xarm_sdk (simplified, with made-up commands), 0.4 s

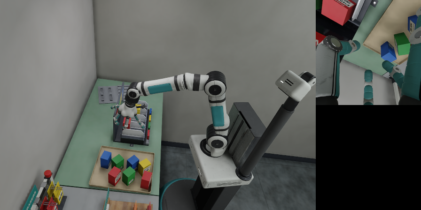R 574 -174 250, 19 -4 -98, 57 82 7, 59, tips 0 -38 147, 111 -36 131, 22 30 147, -21 30 147, -112 -36 129. Base. Camera 654 774 1228, -21 -73 -65, -98 16 13
arm.set_servo_cartesian([574.1, -174.3, 250.0, 175.8, 10.3, 144.2])
arm.set_gripper_position(315)
arm.move_thumb(0.0, -37.5, 146.6)
arm.move_index(111.0, -36.1, 131.0)
arm.move_middle(21.9, 30.5, 146.9)
arm.move_ring(-21.4, 29.8, 147.1)
arm.move_little(-112.2, -36.3, 129.1)
base.move(0.0, 0.0, 0.0)

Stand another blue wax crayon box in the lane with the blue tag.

arm.set_servo_cartesian([610.7, -134.9, 224.2, 181.4, 7.3, 180.0])
arm.move_index(112.9, -36.8, 128.9)
arm.move_middle(22.1, 30.5, 146.8)
arm.move_ring(-21.4, 29.7, 147.0)
arm.move_little(-112.3, -36.2, 129.0)
